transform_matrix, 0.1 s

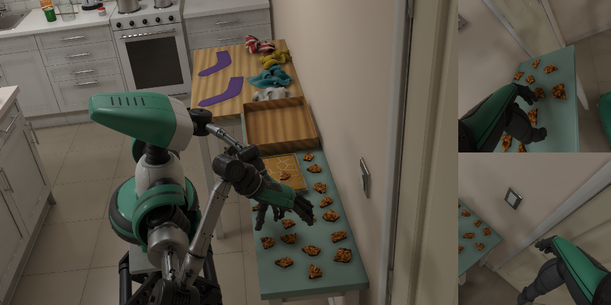R 317 -395 421, 3 -1 -100, 100 0 3, 96, tips 15 -12 123, 21 106 124, 4 106 125, -13 107 122, -28 104 102. L 371 52 68, 1 -2 -100, -48 88 -2, 57, tips 15 -11 124, 24 -82 125, 6 -83 125, -10 -40 66, -21 -39 59. Base. Camera 131 -1295 1229, 8 83 -54, 98 -17 -12
right matrix: 0.000 1.000 0.029 0.317 1.000 0.000 -0.006 -0.395 -0.006 0.029 -1.000 0.421; gripper: 0.096; thumb: 0.015 -0.012 0.123; index: 0.021 0.106 0.124; middle: 0.004 0.106 0.125; ring: -0.013 0.107 0.122; little: -0.028 0.104 0.102
left matrix: -0.878 -0.478 0.009 0.371 -0.478 0.878 -0.022 0.052 0.003 -0.023 -1.000 0.068; gripper: 0.057; thumb: 0.015 -0.011 0.124; index: 0.024 -0.082 0.125; middle: 0.006 -0.083 0.125; ring: -0.010 -0.040 0.066; little: -0.021 -0.039 0.059
base: 0.000 0.000 0.000

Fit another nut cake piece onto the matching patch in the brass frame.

left matrix: -0.976 -0.218 0.002 0.351 -0.218 0.976 -0.024 0.009 0.004 -0.023 -1.000 0.060; index: 0.024 -0.081 0.125; ring: -0.010 -0.040 0.065
